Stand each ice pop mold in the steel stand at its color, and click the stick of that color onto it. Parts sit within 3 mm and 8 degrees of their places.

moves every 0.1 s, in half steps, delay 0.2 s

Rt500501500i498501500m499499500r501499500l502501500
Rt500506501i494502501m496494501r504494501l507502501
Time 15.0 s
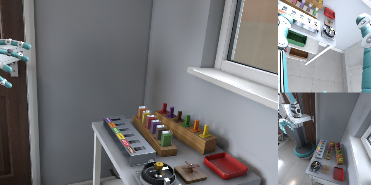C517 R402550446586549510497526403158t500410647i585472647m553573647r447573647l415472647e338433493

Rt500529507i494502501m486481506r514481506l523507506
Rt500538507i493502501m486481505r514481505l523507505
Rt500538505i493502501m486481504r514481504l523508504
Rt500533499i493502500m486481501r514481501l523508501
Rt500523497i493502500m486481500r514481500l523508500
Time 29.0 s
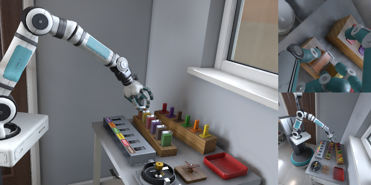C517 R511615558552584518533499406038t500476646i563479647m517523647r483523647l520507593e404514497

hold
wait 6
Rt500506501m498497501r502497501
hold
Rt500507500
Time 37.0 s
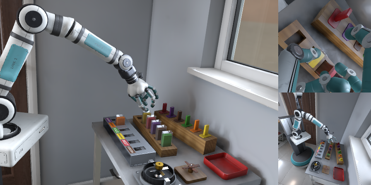C517 R516606544552584518534499406038t500475647i563479647m516523646r483523647l520507593e401511490

R498506498502500500500
R496516498
R496532498
R498540498
R498538498
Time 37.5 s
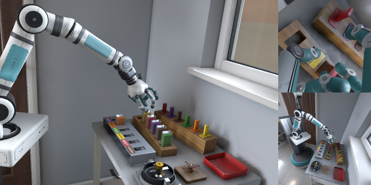C517 R516609544552584519533500406038t500475647i563479647m516523646r483523647l520507593e402512491

R498528498
R496514498
hold
hold
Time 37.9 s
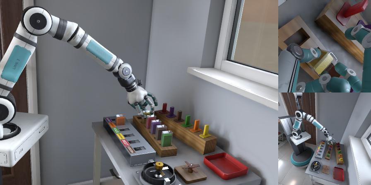C517 R516616544552584519534500406038t500475647i563479647m516523646r483523647l520507593e405513492

hold
Rt500506501m498497501r503496501
hold
Rt500507500r503496500
Rt500505499m497496500r503496499
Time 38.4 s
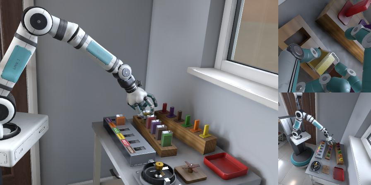C517 R516617544552584519534500406035t500478648i563479647m516522647r484522648l520507593e405513492

Rm497496499r503497498
Rt500505498m497495499r504494497
Rt500507497m496494498r505493496
Rt500509495m496494498r505492496
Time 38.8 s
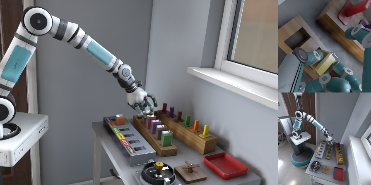C517 R516617544552584519534500406027t500482648i563479647m513519648r487519647l520507593e405513492

Rt500510494m495493497
Rt500511493m495492496r504492496
Rt500512493m496492496
hold
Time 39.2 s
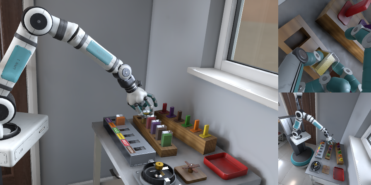C517 R516617544552583519534500406025t500483647i563479647m513518648r488518647l520507593e405513492

R498496500
R498484500
R498466498
R498436496
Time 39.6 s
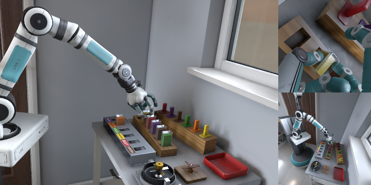C517 R516616545552584519533500406025t500483646i563479647m513518648r488518647l520507593e404513492

R497414492
R490402479
R481406460
R469432433498498500500
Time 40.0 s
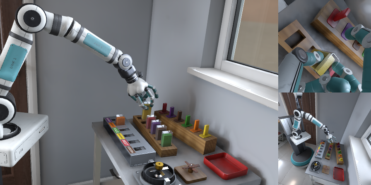C517 R515600543552583519534500406025t500483646i563479647m513518648r488518647l520507593e398510488

R461464412
R458494402498498500500
R458512402498496500500
R456522402
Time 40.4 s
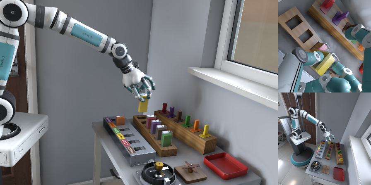C517 R508591526552583519535499406025t500483646i563479647m513518648r488518647l520507593e385506480

R456526402498498498500
R460530406498498498500
R465532419498498500500
R477530444
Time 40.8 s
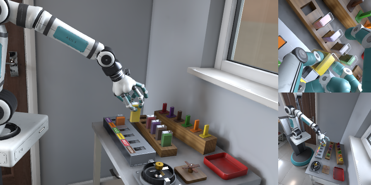C517 R499597506553583519537498407025t500483646i563479647m513518648r488518647l520507593e374505476

R486526471
R495516488
R498504496
hold
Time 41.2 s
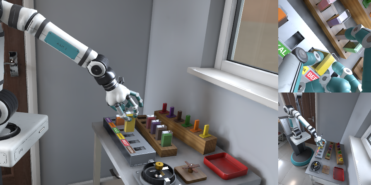C517 R496602498552583519538498407025t500483646i563479647m513518648r488518647l520507593e373505476

hold
R498500500500498498500
R498504500498498496500
R498510498
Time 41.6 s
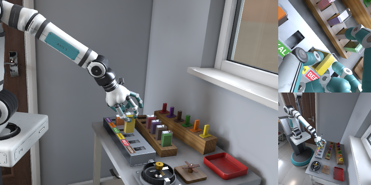C517 R496602498552583519538497408025t500483646i563479647m513518648r488518647l520507593e373505476

R498514498
R498518498
R498522498
R498534498
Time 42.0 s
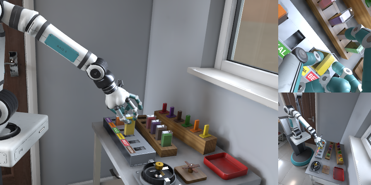C517 R496606498553583519538496408025t500483646i563479647m513518648r488518647l520507593e374505476

R498542498
R498542498
R498532498
R498516498
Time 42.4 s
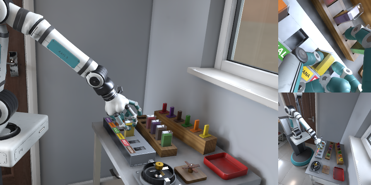C517 R496614498553583519538496408025t500483646i563479647m513518648r488518647l520507593e379505476

R498504498
hold
hold
Rt500493500m503504500r498503500
Rt500495499m502503500
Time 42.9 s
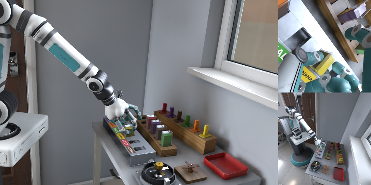C517 R496616498553583519538496408025t500483646i563479647m513518648r488518647l520507593e380505477

Rt500495499m502503500
Rt500494500m503503500r497503500
Rt500497501r497503500
hold
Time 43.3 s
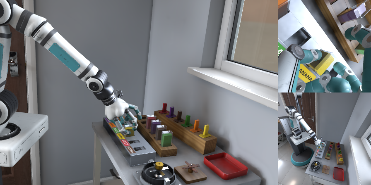C517 R496616498553583519538496408033t500477645i563479647m515521648r486521647l520507593e380505477

Rm501501499
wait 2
R498488498
R498472498
R498446498
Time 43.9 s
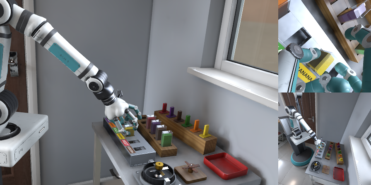C517 R496616498553583519538496408038t500475646i563479647m517523646r483523647l520507593e380505476

R502430504
R522438530502502500500
R544462556
R558484573502504502500
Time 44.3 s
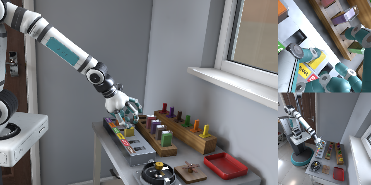C517 R497605499554582519538496408039t500475646i563479647m517523646r483523647l520507593e375505476

R560494577502504502500
R560500577504502502500
R558502577504502500500
R554506571502504500500
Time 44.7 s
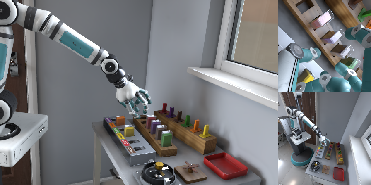C517 R509602515552583518536498407039t500475646i563479647m517523646r483523647l520507593e389507480

R545510562
R529516541502502500500
R512516519
R502510504
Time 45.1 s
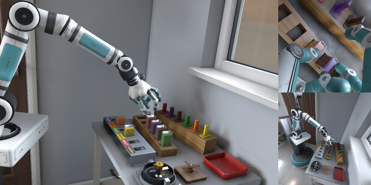C517 R520604530552584518534499406039t500475646i563479647m517523646r483523647l520507593e400510486

hold
R498498498
hold
R498498498
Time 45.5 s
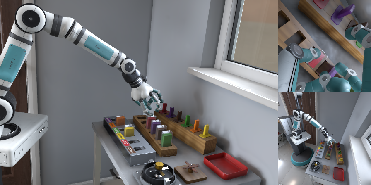C517 R521606531552583518533500406039t500475646i563479647m517523646r483523647l520507593e402511487

R498506498
R498514496
R498530496
R496540498
R496538500
